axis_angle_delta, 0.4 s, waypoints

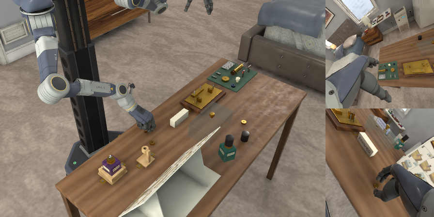R 419 34 28, 0 0 -100, 83 56 0, 27, tips 15 26 125, 24 68 125, 6 68 125, -10 40 66, -21 39 60. L 262 500 425, 0 0 -100, -82 -57 0, 96, tips 15 12 123, 21 -106 124, 4 -106 125, -13 -107 122, -28 -104 102. Base. Camera 1295 -602 1091, -57 49 -66, 65 76 0

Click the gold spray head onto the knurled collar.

right position: 0.0 0.0 -1.0; rotation: 0.66 -0.63 -0.41 0.1; gripper: 2.7; thumb: 0.0 0.0 -0.1; index: 0.0 0.0 0.0; middle: 0.0 -0.1 0.0; ring: 0.0 0.0 0.0; little: 0.1 0.0 0.0
left position: 0.0 0.0 0.0
